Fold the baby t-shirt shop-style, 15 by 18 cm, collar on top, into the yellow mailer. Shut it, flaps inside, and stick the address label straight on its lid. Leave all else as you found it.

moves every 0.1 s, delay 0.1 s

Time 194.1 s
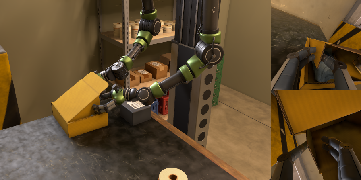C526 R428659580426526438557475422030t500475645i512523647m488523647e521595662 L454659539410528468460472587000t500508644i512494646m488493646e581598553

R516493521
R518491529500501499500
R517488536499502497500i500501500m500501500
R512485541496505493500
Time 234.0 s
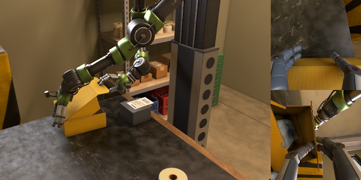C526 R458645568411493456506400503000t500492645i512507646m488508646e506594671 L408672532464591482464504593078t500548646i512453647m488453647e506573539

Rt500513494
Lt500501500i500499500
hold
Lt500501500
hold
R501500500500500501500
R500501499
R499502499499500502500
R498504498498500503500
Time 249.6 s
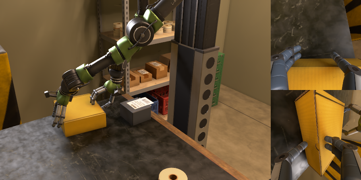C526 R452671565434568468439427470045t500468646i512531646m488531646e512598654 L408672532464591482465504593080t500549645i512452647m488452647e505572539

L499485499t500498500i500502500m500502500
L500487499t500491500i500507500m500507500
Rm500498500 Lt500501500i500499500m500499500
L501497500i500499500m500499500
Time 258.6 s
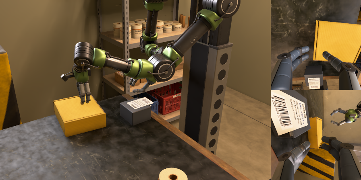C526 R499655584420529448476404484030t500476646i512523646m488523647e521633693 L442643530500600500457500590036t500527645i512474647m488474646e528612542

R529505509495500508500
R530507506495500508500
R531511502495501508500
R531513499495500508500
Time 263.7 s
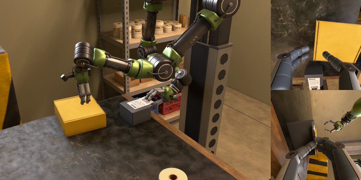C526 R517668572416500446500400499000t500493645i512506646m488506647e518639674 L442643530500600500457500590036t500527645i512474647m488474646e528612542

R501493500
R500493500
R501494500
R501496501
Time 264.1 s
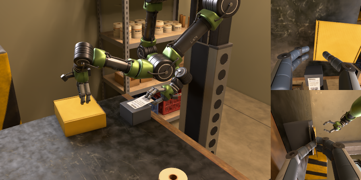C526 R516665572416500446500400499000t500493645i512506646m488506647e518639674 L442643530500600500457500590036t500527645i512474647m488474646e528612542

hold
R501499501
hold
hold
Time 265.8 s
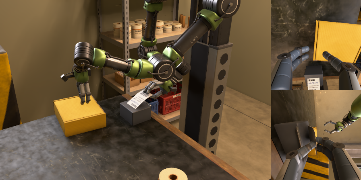C526 R514657570417512446490401494000t500493645i512507646m488506647e519639675 L442643530500600500457500590036t500527645i512474647m488474646e528612542

R497490498501501498500
R498492499
R499494499501500499500
hold
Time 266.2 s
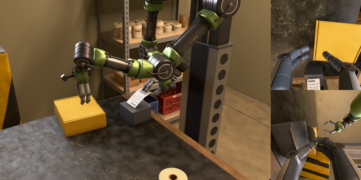C526 R513654569417515447488401492000t500493645i512507646m488506647e520639675 L442643530500600500457500590036t500527645i512474647m488474646e528612542

hold
hold
R499498500
R497496499
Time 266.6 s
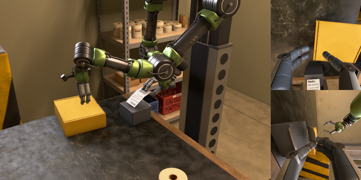C526 R513653569417516446487401491000t500493645i512507646m488506647e520639675 L442643530500600500457500590036t500527645i512474647m488474646e528612542

R494493498
R491490498
R489490497
R486491497
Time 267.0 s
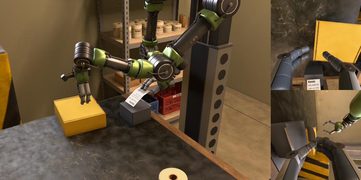C526 R511651568417516446487401491000t500493645i512507646m488506647e521639675 L442643530500600500457500590036t500527645i512474647m488474646e528612542

R482494496500501500500
R477496497
R470498498500502500500
R463499499501503501500
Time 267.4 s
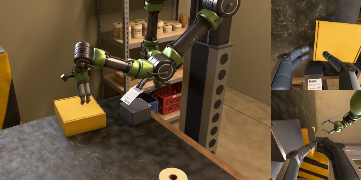C526 R505649567417516447487401491000t500493645i512507646m488506647e523639676 L442643530500600500457500590036t500527645i512474647m488474646e528612542

R457499499501504501500 L500499501
R453499500501504501500 L499500503
R451499500501504501500 L497501505
R452499500501504501500 L495501507
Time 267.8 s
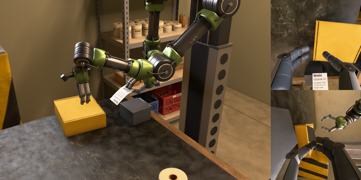C526 R491649567415516450487401491000t500493645i512507646m488506647e526639677 L442643530500600500457500590036t500527645i512474647m488474646e528612542

R455499499501504501500 L492501509
R459499498501503501500 L490502510
R463499496 L488503512
R466500495501502500500 L487504513
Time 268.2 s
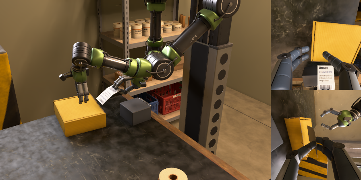C526 R475649566412516454488401490000t500493645i512507646m488506647e531639674 L439644532500600500457500590036t500527645i512474647m488474646e526611544

R468501495500502500500 L486504515
R469501495500502500500 L485503515
R469502494500502500500 L485503516
R469502494 L485504517
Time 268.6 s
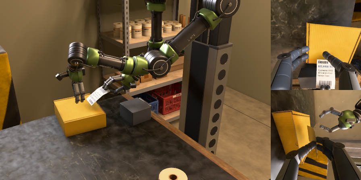C526 R463649565411516456488401490000t500493645i512507646m488506647e532640669 L434646537500600500457500590036t500527645i512474647m488474646e523608545

R470502494500502500500 L484504517
R471503494 L484504516
R473503494 L485504516
R475503494500501500500 L486503514
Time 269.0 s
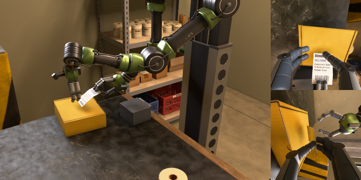C526 R452650563411516458487401490000t500493645i512507646m488506647e531641663 L428647543500600500457500590036t500527645i512474647m488474646e519604548

R477502494 L487503514
R479502495500502500500 L488502513
R483502496 L491503511
R486502497 L492502509
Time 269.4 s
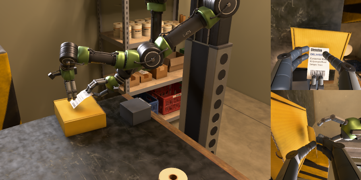C526 R444651560410516459487401490000t500493645i512507646m488506647e529641658 L423649547500600500457500590036t500527645i512474647m488474646e516600550

R490502497 L495501506
R494501498 L497500505
R497500499
hold
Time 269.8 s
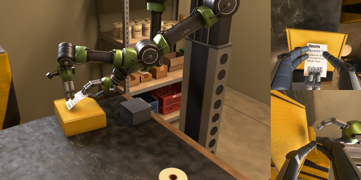C526 R439652559410516460487401490000t500493645i512507646m488506647e528641655 L421650550500600500457500590036t500527645i512474647m488474646e514598551

Rt500508497i500493497 L501499500
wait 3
R501500500
R501501500 L502500500
R502504499 L502502500
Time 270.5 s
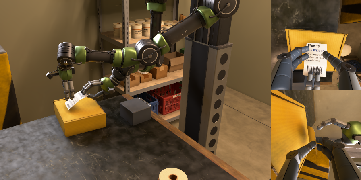C526 R439652559410516460487401490000t500493645i512507646m488506647e528641655 L420650550500600500457500590036t500527645i512474647m488474646e513597551

R502505499 L502503500
R502507499501499500500 L501504501
R501506500501499499500 L501504501
R502506500501499498500 L502505501
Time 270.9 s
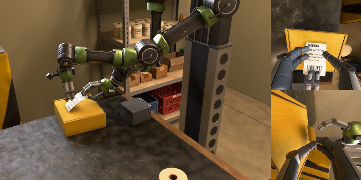C526 R439654559410516460487401490000t500493645i512507646m488506647e528641655 L420651550500600500457500590036t500527645i512474647m488474646e513597551

R502505501501500497500 L502505501
R503505501502500495500 L503507501
R504505501503500493500 L503507501
R503504501504500492500 L503508501
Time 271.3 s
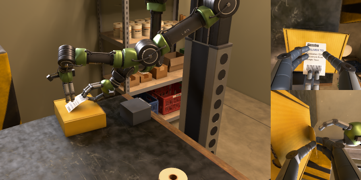C526 R439656559411519459484402488000t500493645i512507646m488506647e528641655 L421653550500600500457500590036t500527645i512474647m488474646e514598551

R503504501504501491500 L502508501
R503504501504501491500 L502509501
R503504500504501491500 L503509502
R502503500504500491500 L503508502
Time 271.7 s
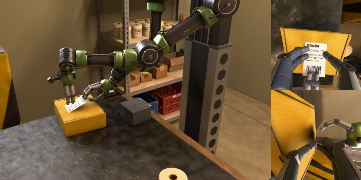C526 R440658559413530461474405484000t500493645i512507646m488506647e526641652 L421656550500600500457500590036t500527645i512474647m488474646e514598551

R502503500504500491500 L503507502
R502502501504500492500 L503506501
R502502501504500493500 L503505501
R502502500503500494500 L502503500
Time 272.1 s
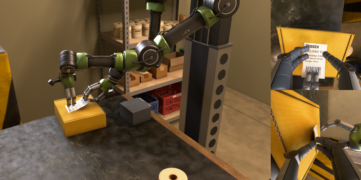C526 R441660560417541463465409480000t500493645i512507646m488506647e524641649 L421659551500600500457500590036t500527645i512474647m488474646e514599551

R502501500502500495500 L502502500
R501500500
hold
hold
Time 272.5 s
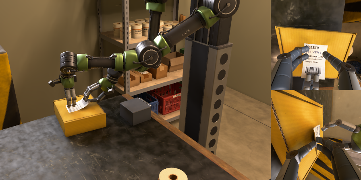C526 R441661560419547464459412477000t500493645i512507646m488506647e523640647 L422660551500600500457500590036t500527645i512474647m488474646e515599551

hold
L501500501
L502502501
L502504501
L502506500
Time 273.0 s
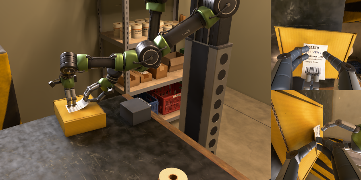C526 R441661560419547464459412477000t500493645i512507646m488506647e523640647 L422660551500600500457500590036t500527645i512474647m488474646e515599551

L502507500
L501507500
L501506500
L501505501
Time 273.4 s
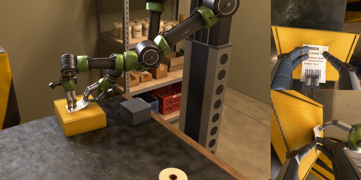C526 R441661560419547464459412477000t500493645i512507646m488506647e523640647 L422663551500600500457500590036t500527645i512474647m488474646e514599551

L502504501
L502503501
hold
hold
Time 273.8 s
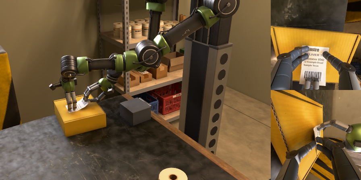C526 R441661560419547464459412477000t500493645i512507646m488506647e523640647 L422664551499600500457500590036t500527645i512474647m488474646e514599551

hold
Rt500504498i500496498m500495498
Rt500499500i500499500m500499500
R500498500t500498500i500502500m500502500
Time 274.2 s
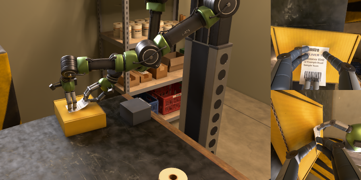C526 R441661560419547464459412477000t500493645i512507646m488506647e523640647 L422664551499600500457500590036t500527645i512474647m488474646e514599551

R500497500t500499500i500501500m500501500
R499496500t500499500i500502500m500502500
Ri500501500m500501500
R500497500t500490500i500509500m500510500
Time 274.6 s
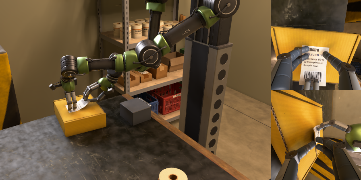C526 R441660560419547464459412477000t500491645i512508646m488507647e523640647 L422664551499600500457500590036t500527645i512474647m488474646e514599551

R501497500t500486500i500511500m500512500 Lt500501500
R503497501t500485500
R506497503t500489500
R510498505 Li500499500
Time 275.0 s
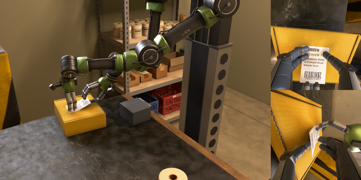C526 R441659559419547464459412477022t500478645i512517646m488517647e522640646 L422664551499600500457500590036t500527645i512474647m488474646e514599551

R514497507t500499500 Li500499500
R517497508 Lm500501500
R519495508t500503500
R519495508501500500500t500504499
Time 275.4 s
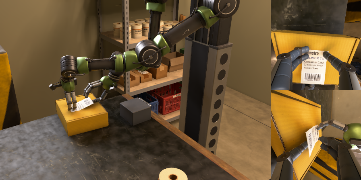C526 R444659561419547464459412478029t500473646i512519646m488519647e524641649 L421664551500600500457500590036t500527645i512474646m488474646e514599551

R517494507t500505499 Lm500500501
R514495506t500505499 Lm500499501
R511496504
Rt500503500
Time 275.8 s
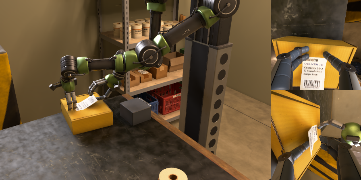C526 R449657564419547464459412477025t500477645i512519646m488519647e526641652 L422664551500600500457500590036t500527645i512474646m488475646e514599551

R503498501t500502500 Lm500498501
Lt500500501
R501499500
Li500500501
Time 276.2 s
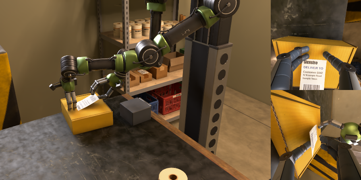C526 R450656564419547465459412477022t500480645i512519646m488519647e527641653 L422664551500600500457500590036t500527645i512474646m488475646e514598551

hold
L502501499m500497501
L502498499
R500500500500500499500t500499501 L502495500t500500499
L502491500m500498500
R501500500500500498500 L503487501t500502499i500498499m500498499
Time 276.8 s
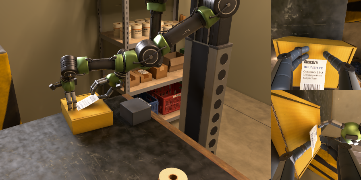C526 R450657564419547464459412477022t500480645i512519646m488519647e527641653 L422664551500600500457500590037t500527646i512474647m488473647e514599551

R501501500501500497500 L506486503t500502500m500499499
R501502500501500496500 L510487505t500504500i500496499m500498499
R501503500502501495500 L514489507i500497500m500498500
R501504500502501494500t500500499 L516492508t500502500
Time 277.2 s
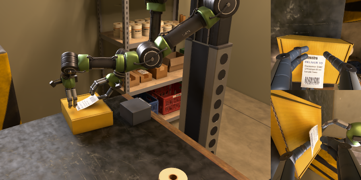C526 R450657564421550465456413476023t500479646i512519646m488519647e526641652 L423660552499600500457500590040t500529645i512472646m488471646e516602552

R501504500502500493500 L518495509
R500504500502500493500 L520498510
R500504501502500493500 L522500511
R500504501502500493500 L523501511
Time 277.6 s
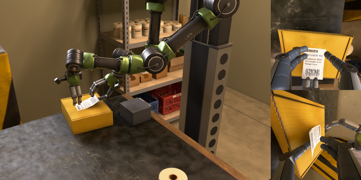C526 R450659564425557466449418474023t500479645i512519646m488519647e524641649 L428658554499600500457500590044t500531645i512470646m488470647e521609554

R501504501502500494500 L523502510500501499500
R500503500501500495500 L521502509
R500502500501500497500 L517502508
R500502500501500498500 L513504506500500500500
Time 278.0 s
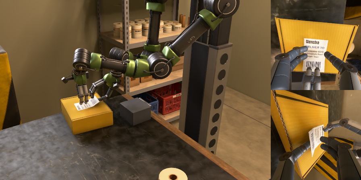C526 R450660564429563468444422473023t500479645i512519646m488519647e523640647 L435659558500600500457500590044t500531645i512470646m488470647e528615556

R501501500t500499501 L509505504
L506507502
L504507501
L503508501
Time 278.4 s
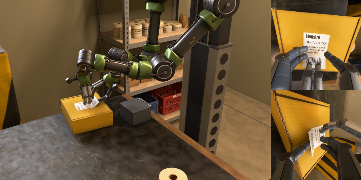C526 R450661564430564468442423472023t500478646i512519646m488519647e522640646 L439661559500600500457500590044t500531645i512470646m488470647e531618557

Rt500501500 L502508501
L502507501
L501506500
L501506500
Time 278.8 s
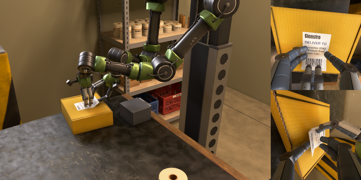C526 R450661564430564468442423472023t500479646i512519646m488519647e522640646 L439663560500600500457500590044t500531645i512470646m488470647e532619557

L501504500
L501503500
Rt500500499
hold
